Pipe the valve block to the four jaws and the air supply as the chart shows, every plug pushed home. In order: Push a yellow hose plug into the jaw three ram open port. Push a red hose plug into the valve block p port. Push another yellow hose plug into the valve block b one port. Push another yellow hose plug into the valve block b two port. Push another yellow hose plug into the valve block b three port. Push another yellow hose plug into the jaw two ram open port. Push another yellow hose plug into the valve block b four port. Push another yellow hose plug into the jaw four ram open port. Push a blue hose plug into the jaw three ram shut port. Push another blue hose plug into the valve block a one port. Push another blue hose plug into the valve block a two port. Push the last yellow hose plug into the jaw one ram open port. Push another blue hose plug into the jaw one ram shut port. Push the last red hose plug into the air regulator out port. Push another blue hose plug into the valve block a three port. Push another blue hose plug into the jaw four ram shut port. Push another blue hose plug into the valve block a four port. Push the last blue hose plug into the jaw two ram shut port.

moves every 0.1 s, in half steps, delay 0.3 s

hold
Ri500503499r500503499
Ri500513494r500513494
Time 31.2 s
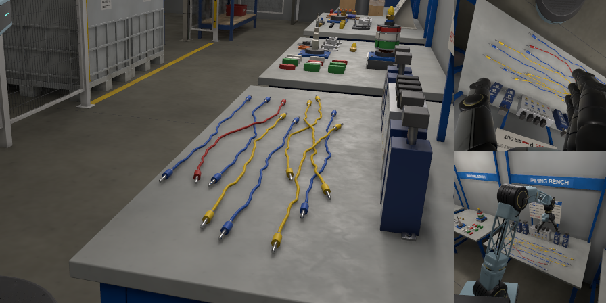C519 R502508531500600500479500598152t500408676i530590678m500590678r470590678e398398559

Ri500520490r500520490
Ri500527483r500527483
Ri500521485r500521485
Ri500514489r500514489
Ri500507494r500507494
hold
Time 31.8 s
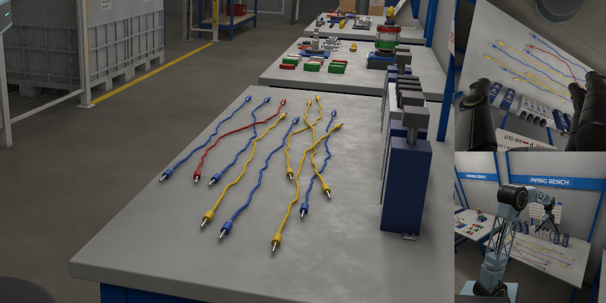C519 R502508531500600500479500598152t500407676i530618663m500590678r470618663e398398559

hold
R497506489500506500500t500504500m500497500
R492518473501516498500t500507500m500493500
R488530452502528497500t500510500m500490500
R483536437501540494500t500510499m500490499
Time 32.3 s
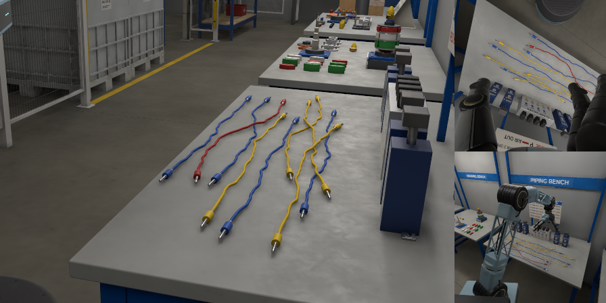C519 R502508531500600500480500598152t500408676i530625657m500589678r470625657e398399559

R479542428502550492500t500509499m500490499
R477548423502554492500t500508500m500490500
R478552416502558492500t500507500m500490500
R478552416499558493500t500506500m500489500
R476550417498558492500t500507500m500489500
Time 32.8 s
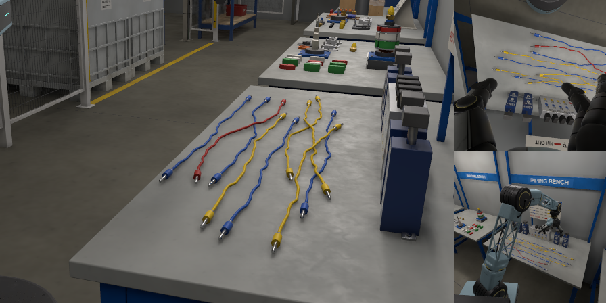C519 R498519514505600501519498598126t500423676i530625657m500573678r470625657e399400554

R476550417496558491500t500507500m500489500
R477552415495558493500t500508499m500489500
R477552418495558493500t500508499m500489500
R479550419495558493500t500509500m500489498
R478550421494556494500t500509500m500488492
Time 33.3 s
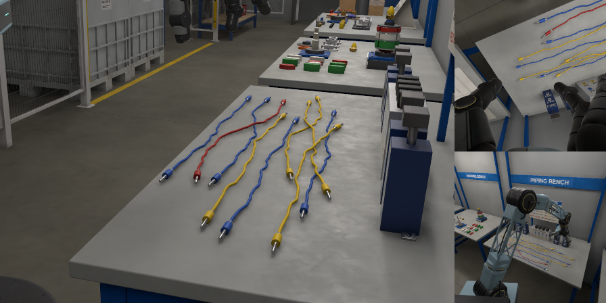C519 R492533491511599495567496574100t500433676i530625657m500556678r470625657e403404549

R481546427494552494500t500510500m500488487
R484540438493544496500t500510500m500490485
R486530451495534497500t500509499m500491490
R491522463497522498500t500509494m500491495
R495514476497512498500t500510490m500490499
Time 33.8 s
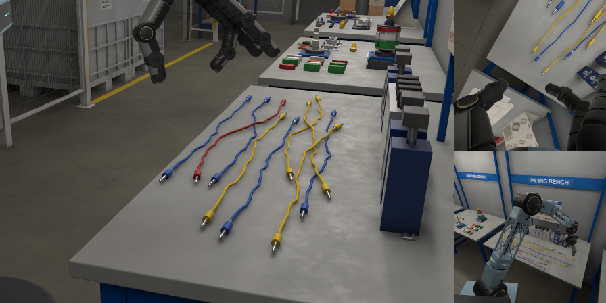C519 R487545471511598486594494533067t500445676i530625657m500536665r470625657e411410545

R499506490t500511486m500489500
Rt500511487m500495500
Rt500510492m500495500
Rt500508496
Rt500506499
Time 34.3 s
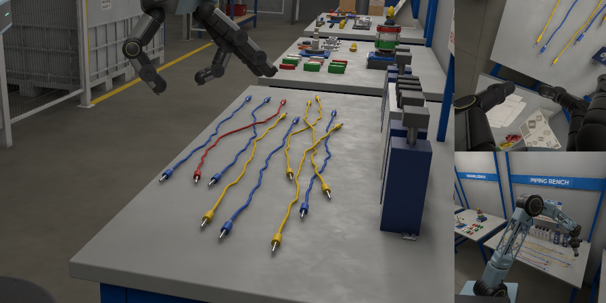C519 R486549466511598483597493522036t500463662i530625657m500523660r470625657e413413544

Rt500505501 B501500507
Rt500506501 B503500520
R502500504 B505500535
Rt500505500 B506500548
R502500505t500502499i500499501m500496498r500499501 B508500558
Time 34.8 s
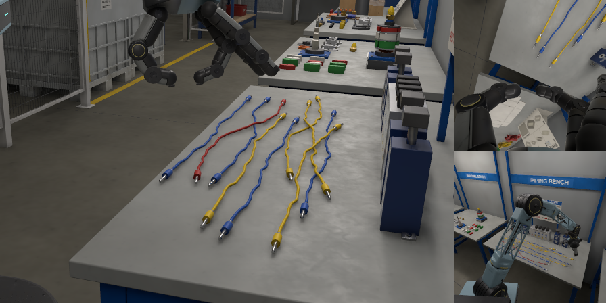C519 R489549469511598483597493525024t500472658i530625657m500520660r470625657e415413546

Ri500501500m500500499r500501500 B509501565
Rm500500499 B509501568
Rt500502500m500502501 B509501566
R498498499i500499501r500499501 B508501560
B507500551
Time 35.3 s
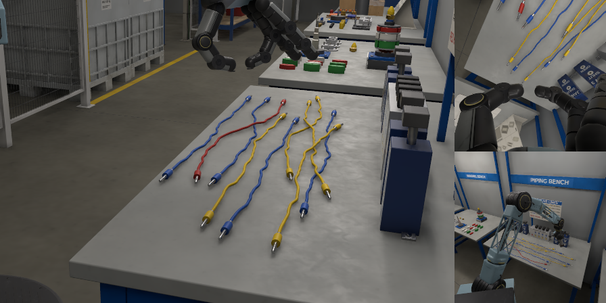C519 R513549509514598486589493545019t500476657i530626656m500519659r470626656e423413568

B505500540
R498498496 B503500526
B502500510
R498500495 B506500493
B513500479
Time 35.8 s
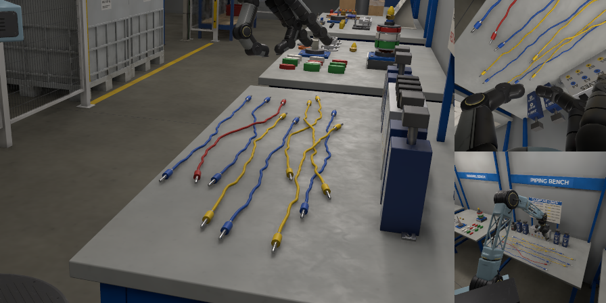C519 R524549543516598488580494559018t500478658i530624657m500520660r470624657e427413586

B522499466
R501502498 B530499454
R500500496 B537498445
R501500498 B542498437
R499500497 B545497431
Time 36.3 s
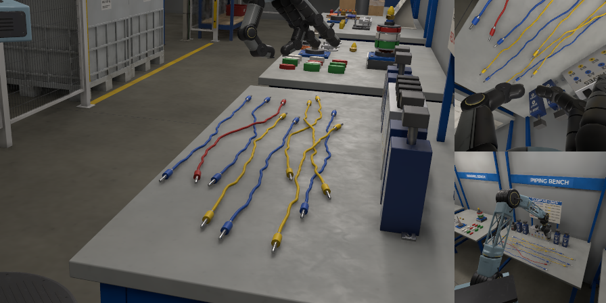C519 R527549530516598487585494552018t500478658i530624657m500520660r470624657e434413582

B547497428
B547497429
B545497433
B542497438
B537498446
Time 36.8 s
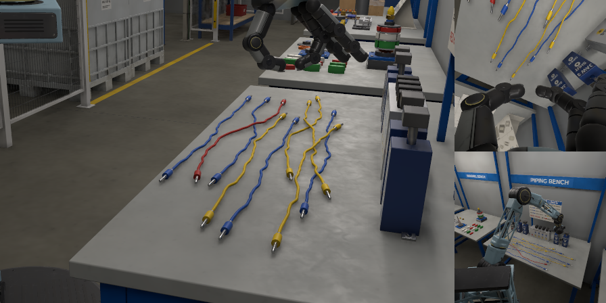C519 R529549494512598484595493529018t500478658i530624657m500520660r470624657e452413567

B530499457
R501498503 B521499469
R501498503 B512499481
hold
R501498503
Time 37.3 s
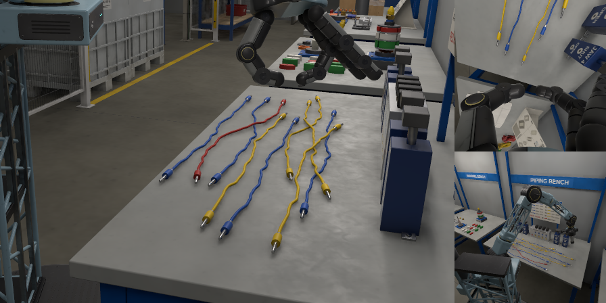C519 R526549468508598482599494511018t500478658i530624657m500520660r470624657e463413555

hold
hold
hold
R499500502
hold
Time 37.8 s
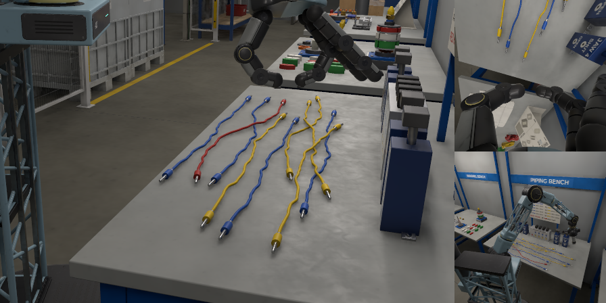C519 R525549467508598482599493510018t500478658i530624657m500520660r470624657e463413554

hold
hold
R500502500 B500500500
R500512500e500512500
R500526500e500528500
R500542500e500540500
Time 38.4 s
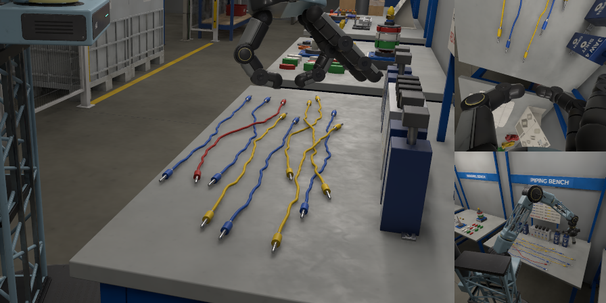C519 R525549467508598482599493510018t500478658i530624657m500520660r470624657e463413554

R500550500e504546498
R500550500e504546498
R500546500e501544498
R499540502e498542499
R499542502e500542500
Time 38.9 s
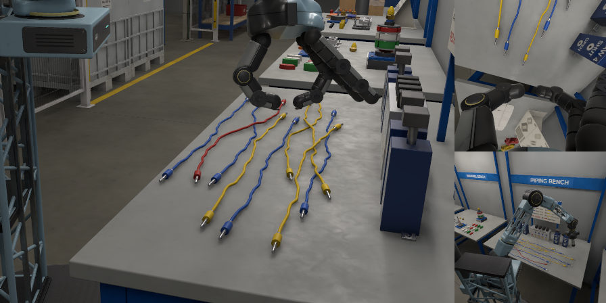C519 R525560467508598482599494510018t500478658i530624657m500520660r470624657e464423554

R500542500e500542500
R500540500e500542500
R500534500e498540503
R500524500e495532504
hold
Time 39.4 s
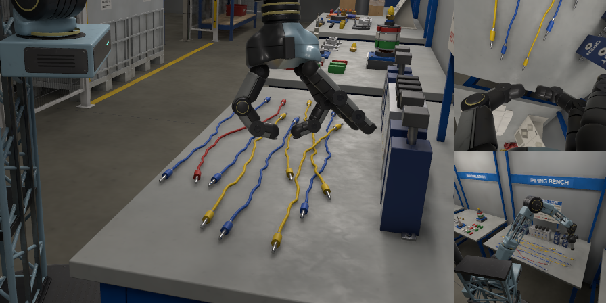C519 R525571467508598482599494510018t500478658i530624657m500520660r470624657e464434554

hold
hold
hold
hold
R498524496500502500500
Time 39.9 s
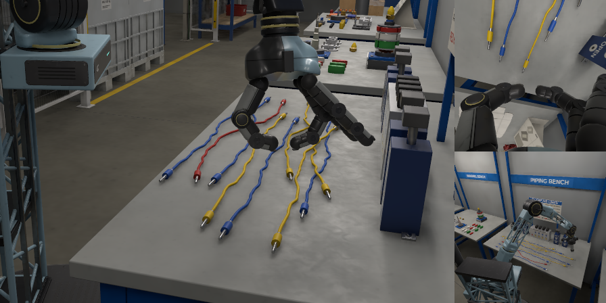C519 R525574467508598482599493510018t500478658i530624657m500520660r470624657e463438554

R498550492500504500500
R497578485500506500500
R496590482500506500500
R496590482500506500500
R498582483500506500500
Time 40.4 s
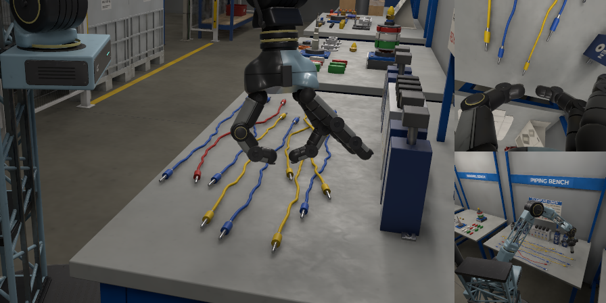C519 R525584465508598482600494507018t500478658i530624657m500520660r470624657e467443550

R498564487498504499500
R498544492498504499500
R498522496
hold
hold
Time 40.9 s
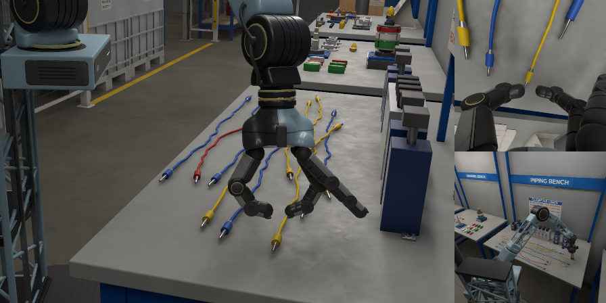C519 R524603462506598481600494502018t500478658i530624657m500520660r470624657e474454543

hold
hold
R502516505
R504532509
R502536508
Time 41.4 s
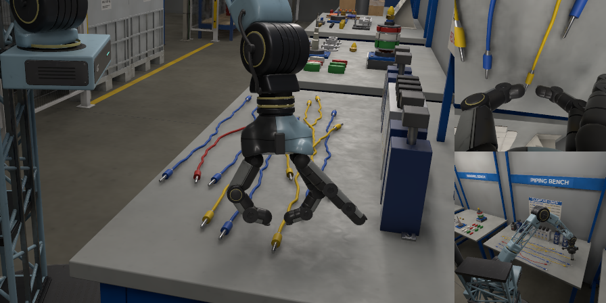C519 R524604461506598481600494502018t500478658i530624657m500520660r470624657e474454542

R501528503
R498522499
R500518500
R500512500
R500506500
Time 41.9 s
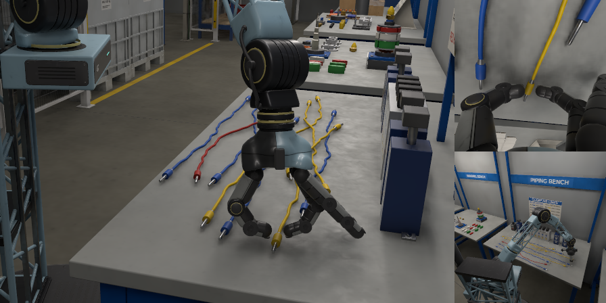C519 R525611463506598481600494502018t500478658i530624657m500520660r470624657e477458540

Rt500499501
R500504500
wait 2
Rt500502501m500497500
Rt500504501m500495500
Rm500495500
Rt500503501m500495500
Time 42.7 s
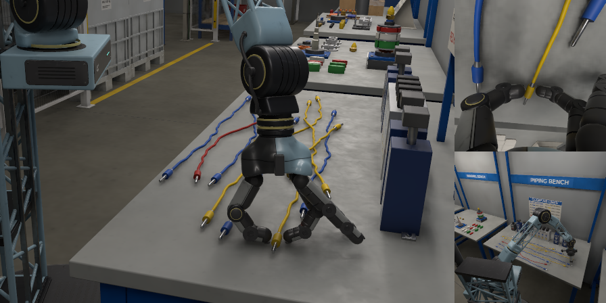C519 R525613463506598481600494502017t500479657i530624657m500519660r470624657e477459540

Rt500499500m500497498
Rt500503498i500497503m500492495r500497503
Rt500506496i500493506m500487492r500493506
Rt500508496i500491508m500487493r500491508
R500496500t500509496i500492506m500488494r500492506
